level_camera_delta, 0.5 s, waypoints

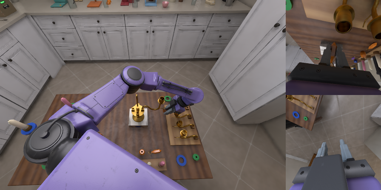R 541 337 168, 0 100 0, 76 0 65, 41. L 150 630 324, -53 85 0, 2 1 -100, 19. Base. Head 29 54. Camera 746, 0 81 58, 100 0 0

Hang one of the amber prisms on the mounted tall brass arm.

R488494500500504500500 L498502501500500500516 B501500500 E499500
